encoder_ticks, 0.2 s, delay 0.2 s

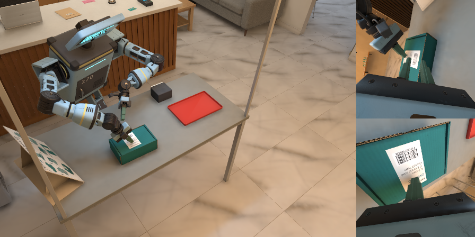R joints 130 37 -126 87 -65 38 57, 619 -178 928, 29 40 -87, 27 84 47, 0. L joints 103 20 -94 115 25 -52 -6, 484 -107 973, 55 -66 -51, -54 19 -82, 24. Torso joints 431. Base. Camera 1467 -903 2178, -42 58 -70, 79 61 4
3533,2466,619,3038,1307,2475,2699,0,3223,2276,973,3362,2336,1462,1976,24,431,0,0,2048

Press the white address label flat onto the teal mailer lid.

3528,2485,616,3107,1225,2448,2782,0,3361,2448,935,3503,2626,1437,1855,27,430,0,0,2048
